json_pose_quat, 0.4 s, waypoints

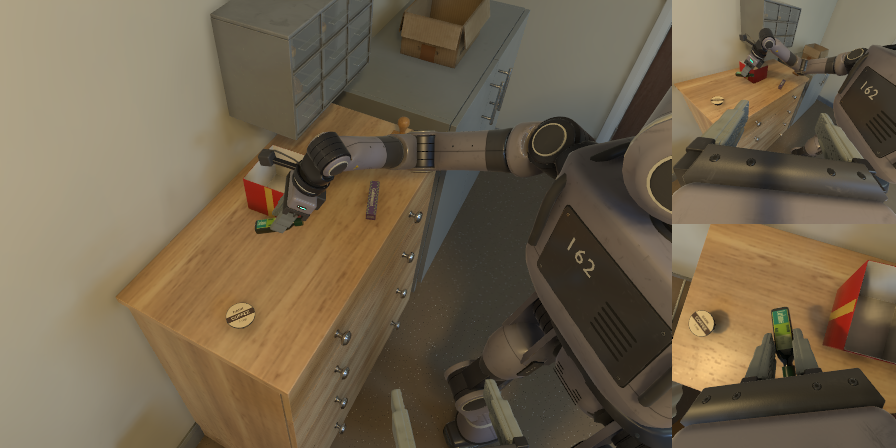R 526 -401 114, 45 -18 -87, -30 -95 5, 27. L 427 99 323, -19 -94 -28, -98 19 4, 94. Camera 603 270 864, -18 -63 -75, -96 28 0
{"right": {"position": [0.526, -0.401, 0.114], "rotation": [0.059, 0.958, -0.139, 0.244], "gripper": 0.027}, "left": {"position": [0.427, 0.099, 0.323], "rotation": [0.472, 0.521, -0.609, 0.367], "gripper": 0.094}}

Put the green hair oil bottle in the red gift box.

{"right": {"position": [0.497, -0.456, 0.160], "rotation": [0.141, 0.926, -0.330, 0.113], "gripper": 0.017}}
